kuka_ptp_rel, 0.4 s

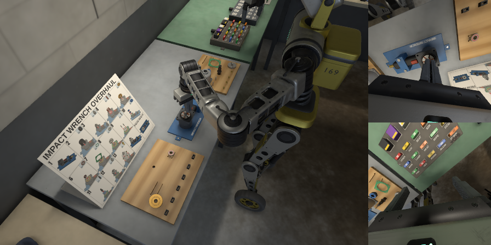R joints 104 93 -101 115 -89 93 -128, 330 -431 189, 0 0 -100, -50 -87 0, 110. L joints 73 67 -77 113 -97 89 14, 395 299 136, 0 0 -100, 51 86 0, 2. Torso joints 482. Base. Camera 131 927 911, 25 -56 -79, -91 -41 0

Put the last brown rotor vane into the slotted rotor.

R: PTP_REL {A1 -0.02, A2 -0.04, A3 -0.03, A4 -0.09, A5 0.00, A6 -0.04, A7 -0.06}
L: PTP_REL {A1 -0.91, A2 -0.77, A3 -0.61, A4 -0.49, A5 -1.15, A6 -0.80, A7 0.83}
L: GRIP(0.0)
